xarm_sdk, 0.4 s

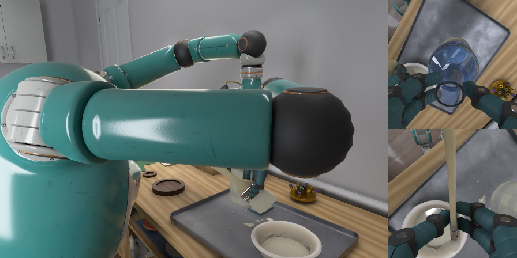R 418 -86 167, -13 17 -98, 25 96 13, 1, tips 0 -8 145, 12 11 146, -12 10 146. L 470 42 279, -1 0 -100, 58 81 -1, 26, tips 0 21 145, 12 -21 146, -12 -22 146. Base. Camera 160 -648 447, 21 96 -21, 98 -22 -3
right.set_servo_cartesian([418.3, -85.8, 166.6, 172.2, -9.8, 166.9])
right.set_gripper_position(8)
right.move_thumb(0.0, -7.9, 145.5)
right.move_index(11.5, 10.6, 145.9)
right.move_middle(-11.5, 10.3, 146.3)
left.set_servo_cartesian([469.5, 42.4, 279.2, -179.5, -0.2, 144.4])
left.set_gripper_position(174)
left.move_thumb(0.0, 21.2, 145.4)
left.move_index(11.5, -21.3, 145.9)
left.move_middle(-11.5, -21.9, 146.1)
base.move(0.0, 0.0, 0.0)

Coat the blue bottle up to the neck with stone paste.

right.set_servo_cartesian([451.3, -115.7, 135.7, 165.8, -36.0, 170.5])
right.set_gripper_position(0)
right.move_thumb(0.0, 21.9, 126.6)
right.move_index(11.5, -13.4, 132.9)
right.move_middle(-11.5, -11.0, 136.0)
left.set_servo_cartesian([470.2, 43.3, 281.2, -179.5, -0.1, 101.9])
left.set_gripper_position(75)
left.move_thumb(0.0, -9.0, 130.9)
left.move_index(11.5, 2.7, 135.4)
left.move_middle(-11.5, 3.2, 135.6)
base.move(-0.1, 0.1, 0.0)
